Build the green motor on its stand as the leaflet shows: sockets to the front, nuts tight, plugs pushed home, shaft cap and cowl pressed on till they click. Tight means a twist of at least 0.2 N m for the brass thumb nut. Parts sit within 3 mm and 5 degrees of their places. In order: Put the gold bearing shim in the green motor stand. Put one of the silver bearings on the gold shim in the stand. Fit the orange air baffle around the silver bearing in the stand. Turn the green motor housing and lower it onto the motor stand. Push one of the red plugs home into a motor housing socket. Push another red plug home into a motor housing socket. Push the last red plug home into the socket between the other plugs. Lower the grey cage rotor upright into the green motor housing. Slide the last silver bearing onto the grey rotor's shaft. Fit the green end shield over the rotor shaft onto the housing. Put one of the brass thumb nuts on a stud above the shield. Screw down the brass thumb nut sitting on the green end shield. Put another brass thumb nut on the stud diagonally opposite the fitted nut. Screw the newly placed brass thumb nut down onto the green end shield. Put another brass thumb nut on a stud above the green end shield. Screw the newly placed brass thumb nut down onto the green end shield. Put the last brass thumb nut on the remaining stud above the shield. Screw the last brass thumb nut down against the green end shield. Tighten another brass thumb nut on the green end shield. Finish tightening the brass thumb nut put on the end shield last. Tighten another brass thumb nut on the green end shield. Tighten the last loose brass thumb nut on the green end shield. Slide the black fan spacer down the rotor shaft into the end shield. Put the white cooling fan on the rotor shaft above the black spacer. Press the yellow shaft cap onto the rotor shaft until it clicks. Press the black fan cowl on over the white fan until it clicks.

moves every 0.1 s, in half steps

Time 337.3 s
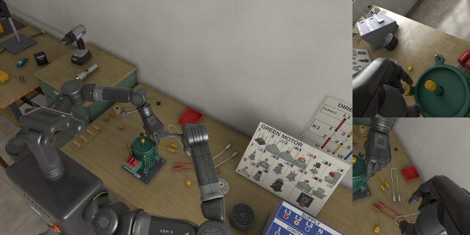C549 R518720406500600500500500600020t515522624i515571625m507544574r490540566l479539560e533698310 L482758439500600501436500577021t514477624i515426626m506457574r490460566l479461560e392716471

L496500500i501508499
Lt501500500i500501500
Li500499500
Li500498501
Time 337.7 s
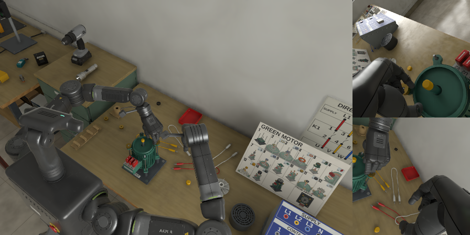C549 R519720406500600500500500600020t515522624i515571625m507544574r490540566l479539560e533698310 L482758439500600500436500577018t515477624i515431625m506457574r490460566l479461560e392716470

Lt501500501
hold
hold
L487500514
L480500526i499500500
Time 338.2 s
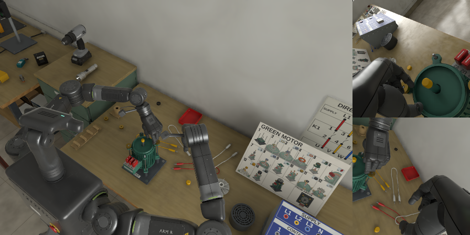C549 R519720406500600500500500600020t515522624i515571625m507544574r490540566l479539560e533698310 L481758441500600501436500577019t516476625i515428626m506457574r490460566l479461560e392716471

L499500526t500501500
L528502519
L549502518i499505498
L556502517
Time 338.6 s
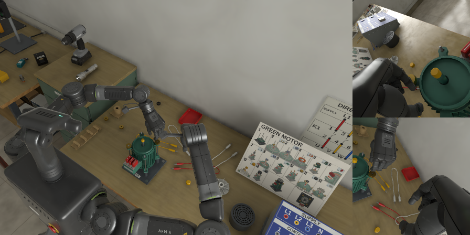C549 R518720406500600500500500600020t515522624i515571625m507544574r490540566l479539560e533698310 L486758445500600500436500577014t516477625i516439623m506457574r490460566l479461560e395717469

L549500494t499500499i497490501
L532498473i498489502e531492485
L495494473i500497501e497490501
L459494484e464494517
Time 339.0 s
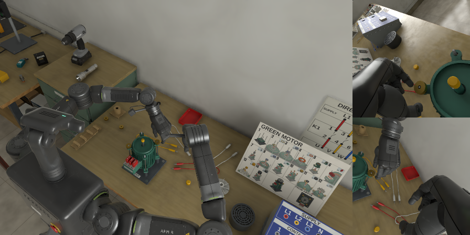C549 R519720406499600500500500600020t515522624i515571625m507544574r490540566l479539560e533698310 L490758441500600501436499577020t515477624i515428625m506457574r490460566l479461560e401716467

L443498490
L445500490
L453500507i502511499
L465500524t503501501i502513499
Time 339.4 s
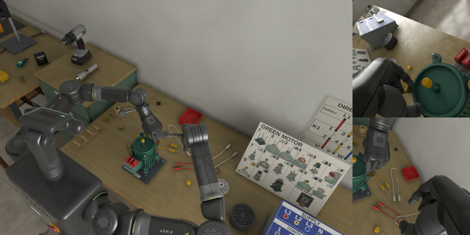C549 R518720406500600500500500600020t515522624i515571625m507544574r490540566l479539560e533698310 L480758441501600501436500577021t514477624i515426626m506457574r490460566l479461560e391716471

L501500527
L532502517i501506499
L550500512
L550498510i499497501
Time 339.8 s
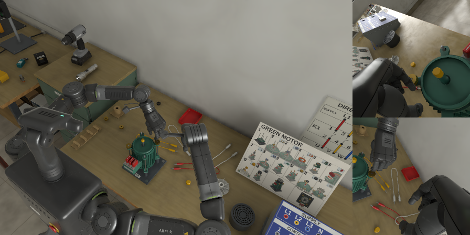C549 R518720406500600500500500600020t515522624i515571625m507544574r490540566l479539560e533698310 L486758445500600500436500577015t515478625i517439623m506457574r490460566l479461560e395717469

L543500493i498491502
L529500474i498490502e531492485
L495496473i499496501
L462496483
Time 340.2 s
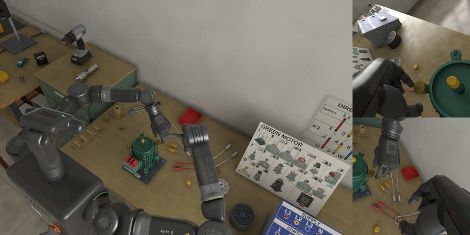C549 R519720406499600500500500600020t515522624i515571625m507544574r490540566l479539560e533698310 L490759441500600500436499577020t515477625i515428626m506457574r490460566l479461560e401716467

L444496488
L445498490i501504499
L451500506i502510499
L467500525i501512498
